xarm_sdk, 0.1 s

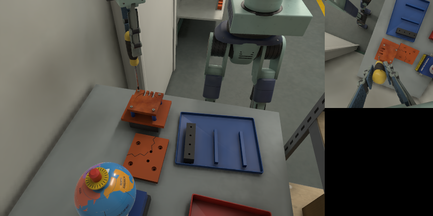R 403 -404 268, 0 -1 -100, 85 53 0, 32. Base. Camera 902 -241 589, -65 -12 -75, -15 99 -3
arm.set_servo_cartesian([403.4, -403.8, 268.5, -179.9, 0.6, 121.9])
arm.set_gripper_position(195)
base.move(0.0, 0.0, 0.0)

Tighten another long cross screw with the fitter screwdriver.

arm.set_servo_cartesian([402.4, -405.5, 268.5, -179.9, 0.6, 146.9])
arm.set_gripper_position(142)
base.move(-0.1, 0.0, 0.0)
